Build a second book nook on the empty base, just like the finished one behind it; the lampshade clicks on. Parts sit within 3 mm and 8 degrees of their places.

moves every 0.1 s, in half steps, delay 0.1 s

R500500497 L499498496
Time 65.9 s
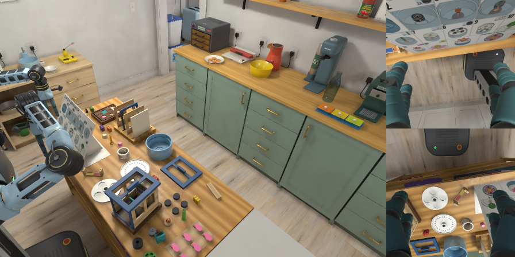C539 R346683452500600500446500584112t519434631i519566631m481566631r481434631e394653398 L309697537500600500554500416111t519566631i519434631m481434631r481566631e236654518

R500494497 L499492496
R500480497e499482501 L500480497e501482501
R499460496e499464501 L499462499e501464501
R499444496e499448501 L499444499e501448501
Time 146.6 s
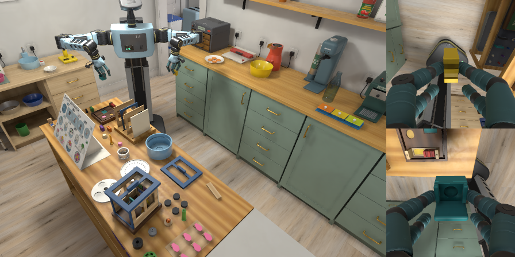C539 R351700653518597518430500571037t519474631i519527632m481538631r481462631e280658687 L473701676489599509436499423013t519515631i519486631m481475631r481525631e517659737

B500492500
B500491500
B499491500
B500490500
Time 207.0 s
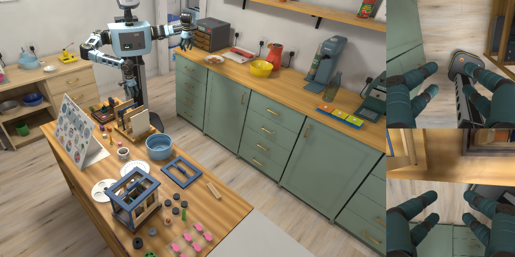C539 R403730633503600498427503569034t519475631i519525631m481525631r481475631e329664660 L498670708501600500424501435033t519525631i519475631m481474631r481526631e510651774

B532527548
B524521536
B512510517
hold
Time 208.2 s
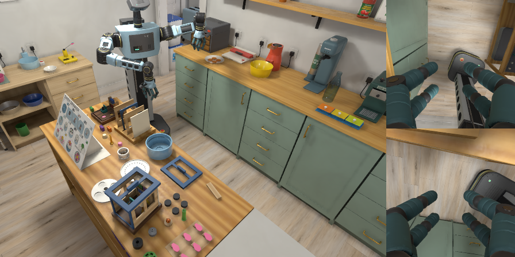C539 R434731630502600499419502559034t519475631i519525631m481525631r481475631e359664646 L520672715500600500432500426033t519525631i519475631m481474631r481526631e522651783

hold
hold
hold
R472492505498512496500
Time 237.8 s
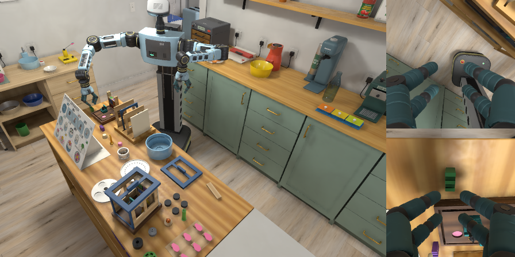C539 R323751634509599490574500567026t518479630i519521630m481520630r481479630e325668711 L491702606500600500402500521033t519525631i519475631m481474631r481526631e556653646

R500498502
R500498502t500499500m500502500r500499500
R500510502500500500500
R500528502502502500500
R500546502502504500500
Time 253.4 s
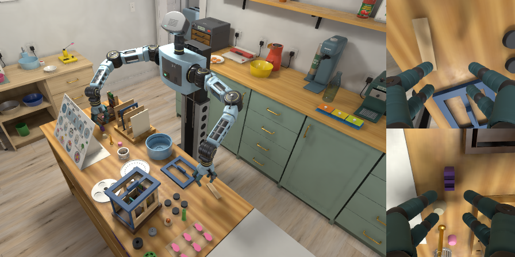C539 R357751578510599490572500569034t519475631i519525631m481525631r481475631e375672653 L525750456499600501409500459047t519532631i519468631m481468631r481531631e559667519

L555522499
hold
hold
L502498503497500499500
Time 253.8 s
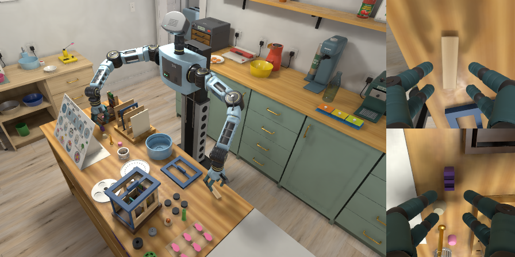C539 R357751578510599490572500569034t519475631i519525631m481525631r481475631e375672653 L536755454499600501413500451047t519532631i519468631m481468631r481531631e560668520

L499498503
hold
hold
R498520504 L499498503
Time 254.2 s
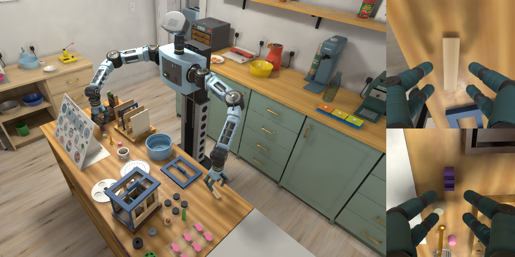C539 R357751578510599490572500569034t519475631i519525631m481525631r481475631e375672653 L537755454500600500413500451047t519532631i519468631m481468631r481531631e561667520

R496540505
R496554505
R498554504
R501548504
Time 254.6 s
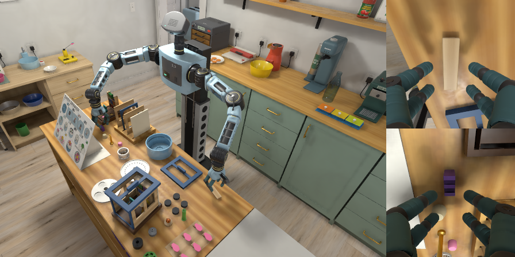C539 R357756578510599490572500569034t519475631i519525631m481525631r481475631e376675652 L537756454500600500413500451047t519532631i519468631m481468631r481531631e561668520

R499538503
R499522503
R499510503
hold
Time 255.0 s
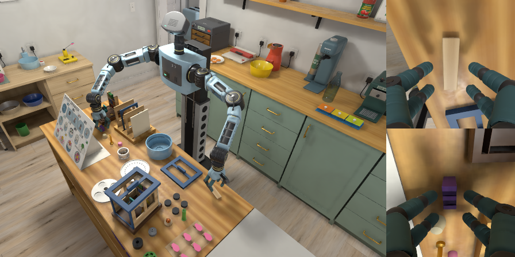C539 R356763578510599490572500569034t519475631i519525631m481525631r481475631e377678650 L537756454500600500413500451047t519532631i519468631m481468631r481531631e561667520

hold
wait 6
Rt500511500i500492501
hold
Ri500491500
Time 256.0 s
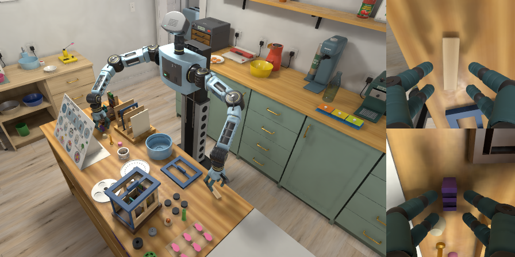C539 R356763578509599490572500569026t519480632i519523632m481525631r481475631e377679650 L537756454500600500413500451047t519532631i519468631m481468631r481531631e561668520

Ri500492499
Ri500494499
Rt500502499i500492498
Rt500504498i500489497
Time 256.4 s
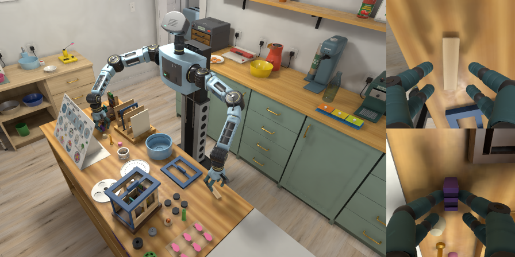C539 R356763578509599490572500569015t519485632i519516632m481525631r481475631e377679650 L537756454500600500413500451047t519532631i519468631m481468631r481531631e561668520

Rt500505498i500488496
Rt500507497i500487495
Rt500508497i500486495
Rt499510497
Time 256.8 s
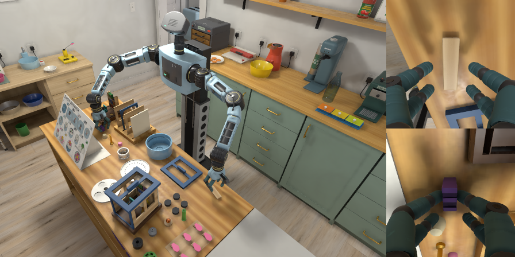C539 R356763578510599490572500569013t519485631i519514632m481525631r481475631e377679650 L537756454500600500413500451047t519532631i519468631m481468631r481531631e561668520

hold
hold
L498516504500502500500
L496536505
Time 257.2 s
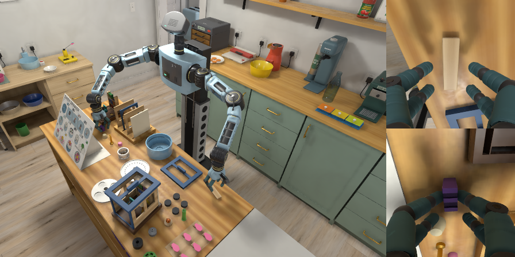C539 R356763578510599490572500569013t518485631i519514632m481525631r481475631e377679650 L537756454500600500413500451047t519532631i519468631m481468631r481531631e561668520

L497554507
R499500503 L497558507500502500500
L499548506
L499536503
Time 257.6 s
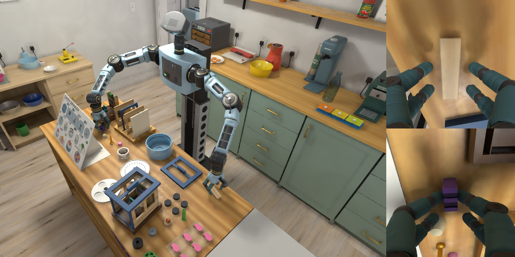C539 R356763578509599490572500569013t518485631i519514632m481525631r481475631e377679650 L536764455500600500412500453047t519532631i519468631m481468631r481531631e557669518

L501520502
hold
L499500503
hold
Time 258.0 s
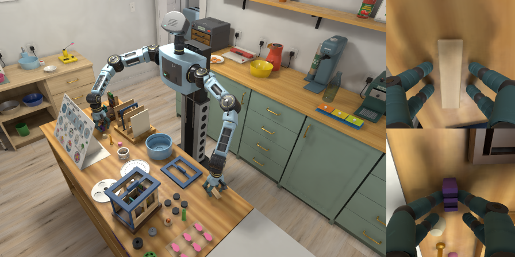C539 R356763578509599490572500569013t518485631i519514632m481525631r481475631e377679650 L536768455500600500412500453047t519532631i519469631m481468631r481531631e555671517

L499500503500502500500
hold
Li500499501
L499500503500500500500t500501501r500501501
L499498503
hold
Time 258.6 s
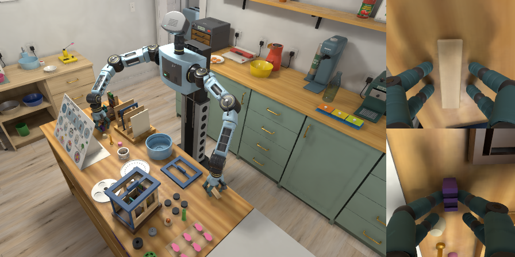C539 R356763578509599490572500569013t518485631i519514632m481525631r481475631e377679650 L536768455500600500412500453047t519532631i519468631m481468631r481531631e555671516

L499498503r500501500
Li500499500
hold
hold
Lt500501500i500499500
L499496503
Li500500499
hold
Li500501500
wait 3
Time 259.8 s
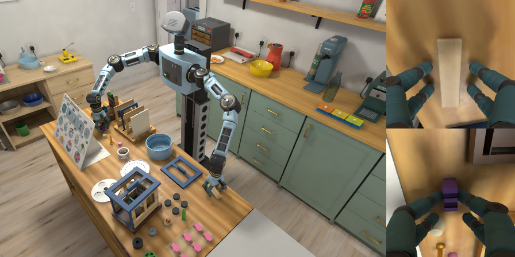C539 R356763578509599490572500569013t518485631i519514632m481525631r481475631e377679650 L536767455500600500412500453048t519533631i519468631m481468631r481532631e555671517

hold
L499496503
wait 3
Lt500492500i500508500m500508501r500492500
Lt500486500i500510500m500509501r500490500
Li500510500m500509501
Li500507500m500508500r500491500
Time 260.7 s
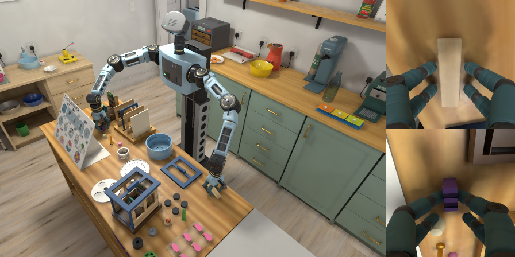C539 R356763578509599490572500569013t518485631i519514632m481525631r481475631e377679650 L536767455500600500412500453032t519523631i519475631m481474631r481526631e555670517

Lt500497500
Lt500495499i500507499
Lt500493498i500510498m500505499r500494499
Lt500492497i500512497m500507498r500492498
Lt500491497i500513496m500510497r500489498
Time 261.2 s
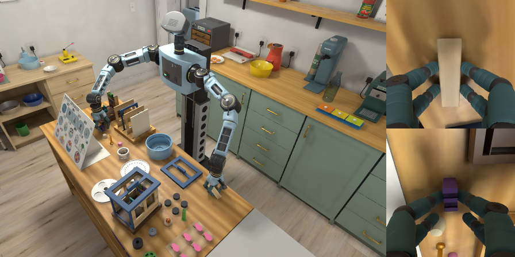C539 R356763578509599490572500569013t518485631i519514632m481525631r481475631e377679650 L536767455500600500412500453025t519520632i519478632m481478632r481521632e555670517

Lt500490497i500514496m500511496r500488497
Lt500490497m500513496r500487497
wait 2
R501472504 L497482502
R502442506 L494468499
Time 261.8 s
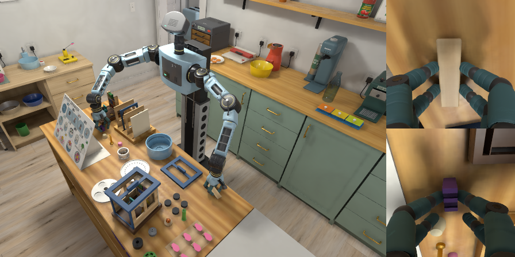C539 R356763578509599490572500569013t518485631i519514632m481525631r481475631e377679650 L536767455500600500412500453025t519519631i519478632m481478631r481519632e555670517

R501402504 L489452495500502500500
R501378504 L487444495
R500382500 L482442495500506500500
R500404500 L479444497500508500500
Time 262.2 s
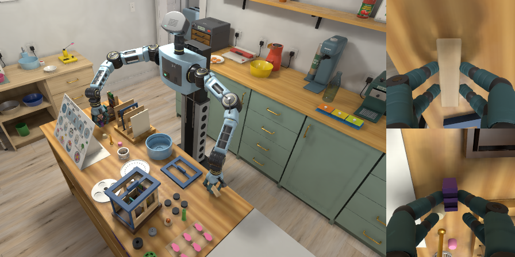C539 R356751579509599490572501569013t518485631i519514632m481525631r481475631e375673654 L534761454500600500411500454025t519519631i519478632m481478631r481519632e557669518

R500442500 L470444499500514500500
L458442502500522500500
L434438513500540500500
R499496503 L409438526500558500500
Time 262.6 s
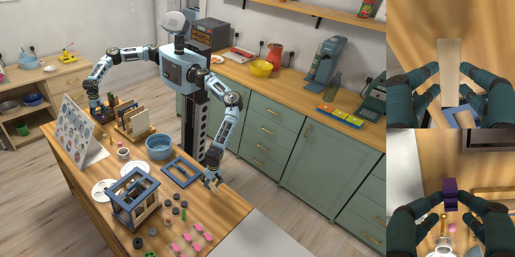C539 R357738578509599490572500569013t518485631i519514632m481525631r481475631e374668656 L530752453500600500408500460025t519519631i519478632m481478631r481519632e558667518

L385438544500578500500
L371442563500592500500
L369442582500600500500
L373440594500604500500
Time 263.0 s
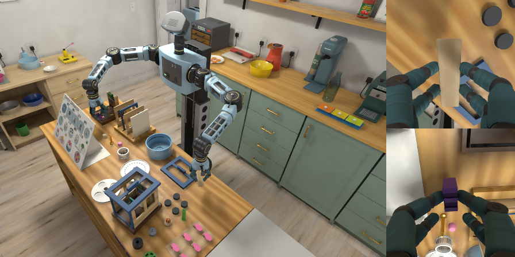C539 R356738578510599490572500569013t518485631i519514632m481525631r481475631e374668655 L513742459500600500400500499025t519519631i519478632m481478631r481519632e558666518

L378434602501604502500
L384430608503606501500
Re499502498 L390426611503606501500e469482483
L396422614503604501500e462480480
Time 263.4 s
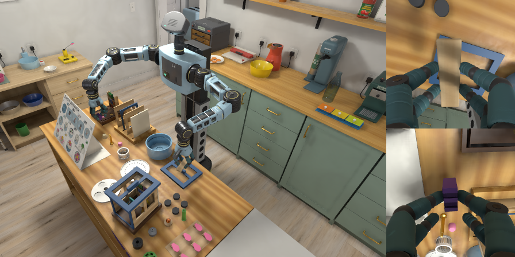C539 R356738578510599490572500569013t518485631i519514632m481525631r481475631e374668655 L492732474500600499417501555025t519519631i519478632m481478631r481519632e555665517

L405416616502602499500e458474480
L414410619502598499500
L426404618502592499500
L438404612503584501500
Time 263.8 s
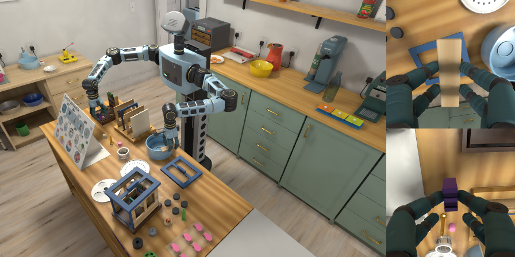C539 R356738578510599490572500569013t518485631i519514632m481525631r481475631e374668656 L475718493500600499461501592025t519519631i519478632m481478631r481519632e549661514

L455416594503568501500
L468436570503552501500
L482462544503530501500
hold
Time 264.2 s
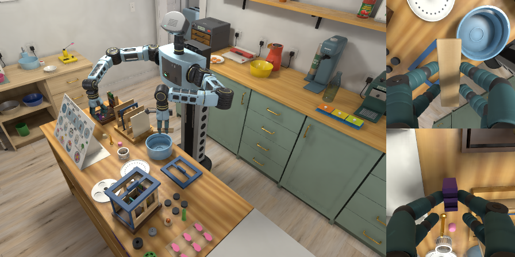C539 R356738578510599490572500569013t518485631i519514632m481525631r481475631e374668656 L467704509500600498503502600025t519519631i519478632m481478631r481519632e543657511

L498494508502504499500
hold
hold
hold
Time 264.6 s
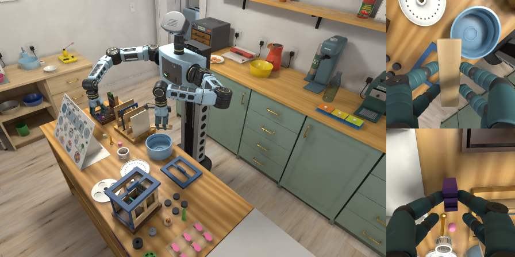C539 R356738578510599490572500569013t518485631i519514632m481525631r481475631e374668656 L465702511500600499509501600025t519519631i519478632m481478631r481519632e541656511

B500497500
B500490500
B500478500
R497500507500500500500 L496496508500500500500 B500466500
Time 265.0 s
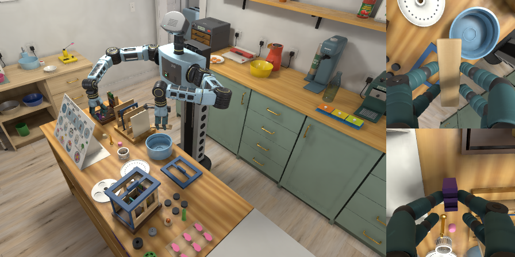C539 R355738580509599490572500569013t518485631i519514632m481525631r481475631e373668657 L464702512500600500509500600025t519519631i519478632m481478631r481519632e540656512

B500456500
B500447500
B501440501
B501436501
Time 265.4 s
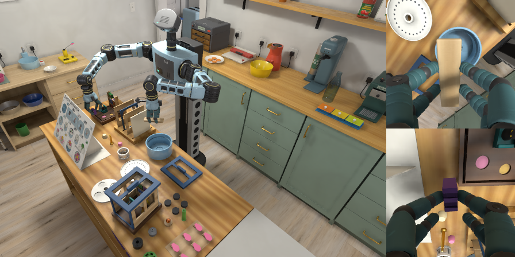C539 R341738595509599490572500569013t518485631i519514632m481525631r481475631e362668670 L450702528500600500509500600025t519519631i519478632m481478631r481519632e528656525

B500434501
B500434500
B500435500
B500439500
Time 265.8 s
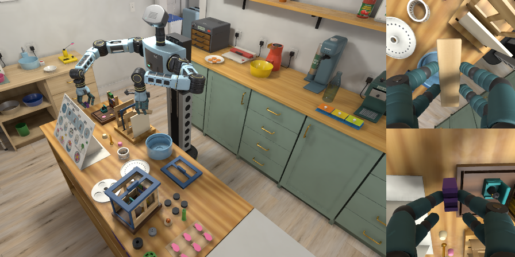C539 R323738615509599490572500570013t518485631i519514632m481525631r481475631e343668689 L432702548500600500509500600025t519519631i519478632m481478631r481519632e511656545

L503500501 B500445500
B501454500
B501464500
B500475500
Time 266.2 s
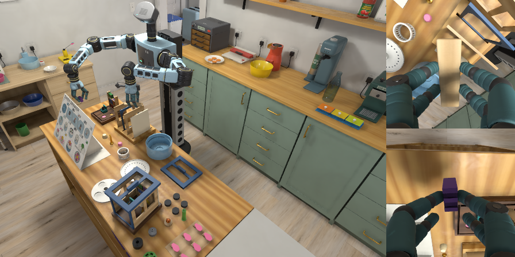C539 R307738632510599490572500570013t518485631i519514632m481525631r481475631e327668707 L417702565501600499509500600025t519519631i519478632m481478631r481519632e495656563

B500486500
hold
hold
hold
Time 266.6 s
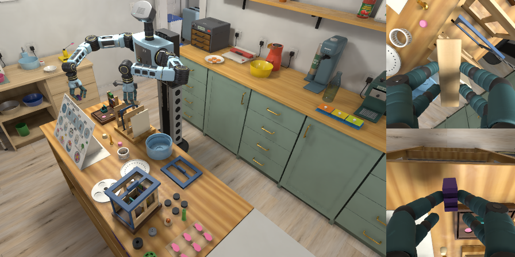C539 R305738635509599490572500570013t518485631i519514632m481525631r481475631e322668712 L414702568500600500509500600025t519519631i519478632m481478631r481519632e490656568

hold
hold
hold
hold
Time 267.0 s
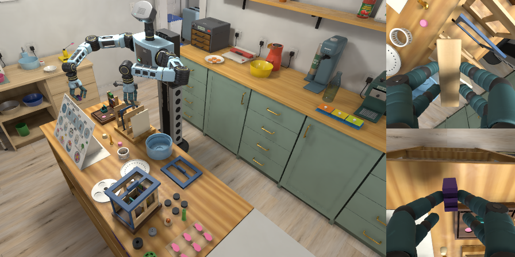C539 R305738635510599490572500570013t518485631i519514632m481525631r481475631e322668712 L414702568500600500509500600025t519519631i519478632m481478631r481519632e490656568

hold
hold
R521490498
R544482494
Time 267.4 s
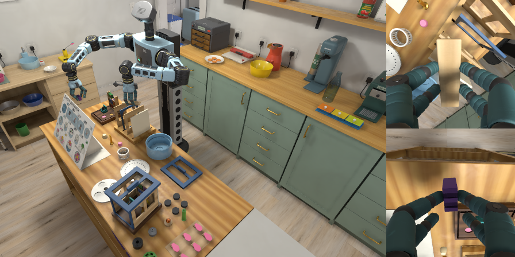C539 R305738635509599490572500570013t518485631i519514632m481525631r481475631e322668712 L414702568500600500509500600025t519519631i519478632m481478631r481519632e490656568

R577468489
R604458485499500498500
R623450482498500497500
R634446480497498495500
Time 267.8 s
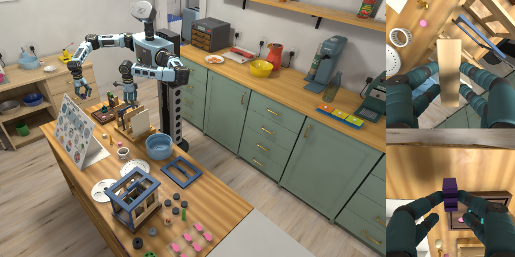C539 R320732632509599490572500570013t518485631i519514632m481525631r481475631e322665713 L414702568500600500509500600025t519519631i519478632m481478631r481519632e490656568

R639446481496498493500
R642446481494498492500
R643448483493498490500
R642452486493498490500e506480469
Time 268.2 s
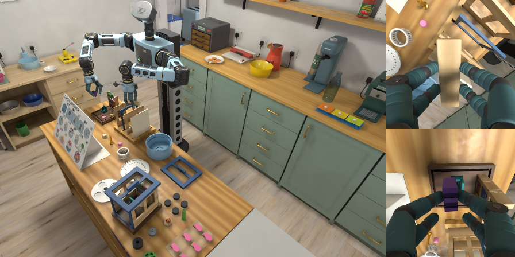C539 R343723628513598487571500570013t518485631i519514632m481525631r481475631e322662711 L414702568500600500509500600025t519519631i519478632m481478631r481519632e490656568

R640466492494498492500e506482467
R631480501496500493500
R609494508497500495500
R583502512
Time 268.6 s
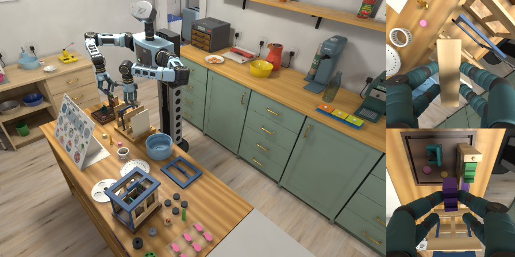C539 R364719627516597484571500570013t518485631i519514632m481525631r481475631e324659706 L414702568500600500509500600025t519519631i519478632m481478631r481519632e490656568

R550504510
hold
hold
hold
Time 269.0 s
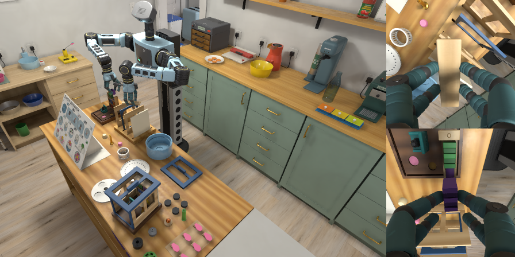C539 R371719628517597484571500570013t518485631i519514632m481525631r481475631e324659704 L414702568500600500509500600025t519519631i519478632m481478631r481519632e490656568

hold
R499500503501502497500
R497504502502504496500
R497514502
R499524503
